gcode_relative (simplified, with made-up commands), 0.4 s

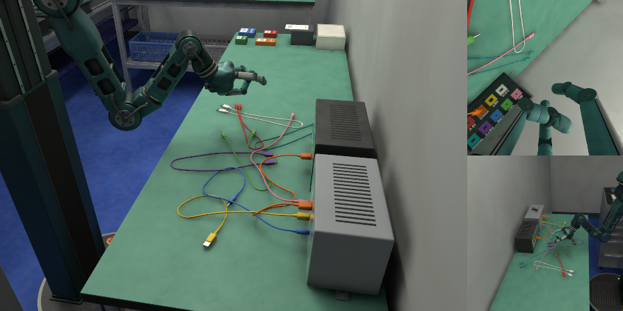R 536 184 1020, 82 47 -31, 20 26 94, 32, tips 0 29 106, 19 11 152, -19 11 152. Base. Camera 660 -892 1488, -15 82 -56, 98 18 -1

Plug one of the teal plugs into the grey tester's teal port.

G91 G1 X93.5 Y32.1 Z5.8 A-2.0 B9.1 C-2.9 S32.2
